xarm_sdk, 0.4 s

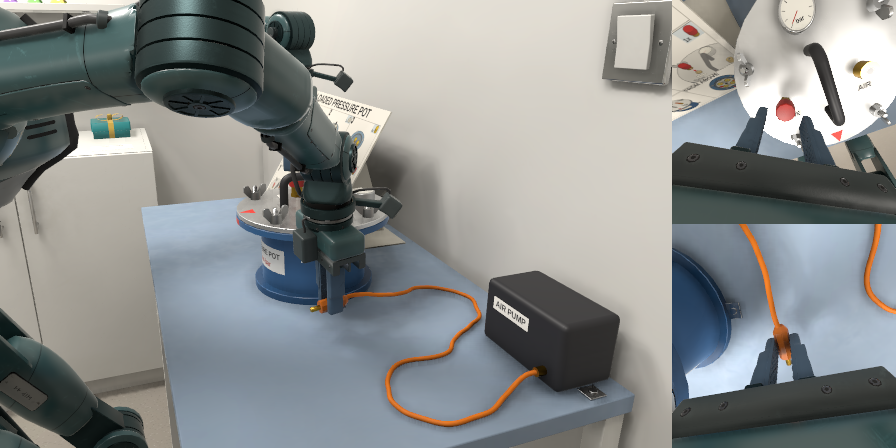R 469 -188 54, 7 11 -99, 13 -99 -10, 16. L 497 63 195, 2 0 -100, -62 -79 -1, 42. Base. Camera 231 -846 402, 33 89 -32, 94 -35 0
right.set_servo_cartesian([469.3, -187.9, 53.8, -174.0, -4.5, 7.2])
right.set_gripper_position(127)
left.set_servo_cartesian([496.6, 63.2, 195.2, -179.5, -0.7, -38.1])
left.set_gripper_position(326)
base.move(0.0, 0.0, 0.0)

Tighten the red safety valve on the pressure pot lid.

right.set_servo_cartesian([437.9, -156.6, 139.0, -160.9, -27.9, 19.9])
right.set_gripper_position(6)
left.set_servo_cartesian([486.0, 128.2, 208.7, -179.5, -0.7, -24.2])
base.move(0.0, -0.1, 0.0)
